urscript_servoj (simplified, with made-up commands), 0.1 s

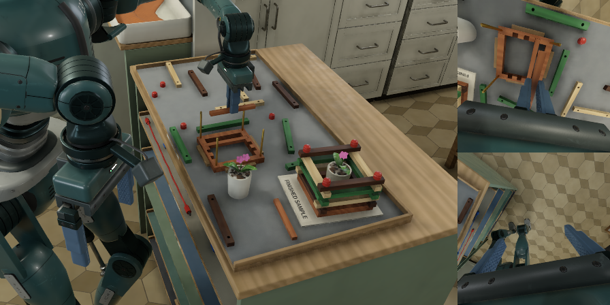R joints -14 129 20 118 -55 75 -145, 367 -311 291, 0 0 -100, 0 -100 0, 110. L joints 75 71 -81 124 -97 89 93, 363 290 127, 0 1 -100, -64 77 0, 11. Torso joints 437. Base. Camera 651 -709 781, -22 76 -61, 95 31 5
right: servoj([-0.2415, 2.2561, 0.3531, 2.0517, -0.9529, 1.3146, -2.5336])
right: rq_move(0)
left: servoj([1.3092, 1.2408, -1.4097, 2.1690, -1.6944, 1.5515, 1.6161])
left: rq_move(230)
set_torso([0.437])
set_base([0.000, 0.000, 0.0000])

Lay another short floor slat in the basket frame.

right: servoj([-0.2408, 2.2551, 0.3526, 2.0524, -0.9529, 1.3151, -2.5334])
left: servoj([1.2647, 1.0897, -1.4371, 2.1033, -1.7677, 1.5240, 1.7013])
left: rq_move(255)
